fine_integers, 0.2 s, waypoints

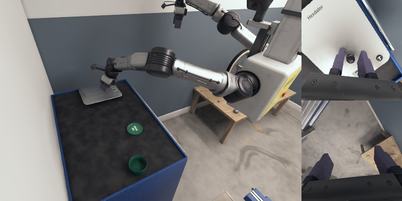R 605 61 342, 0 1 -100, 76 -65 0, 94. L 610 599 50, 36 23 -90, 54 -84 0, 32. Base. Camera -178 952 631, 57 -53 -62, -63 -77 7
60498,6097,34175,-28504,-13019,-109,9400,61048,59880,4958,-28329,-8264,-6410,3153,0,0,0

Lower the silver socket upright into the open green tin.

60494,6099,34168,-28503,-13021,-106,9400,60931,59906,4844,-28276,-8394,-6397,0,-15,-19,1
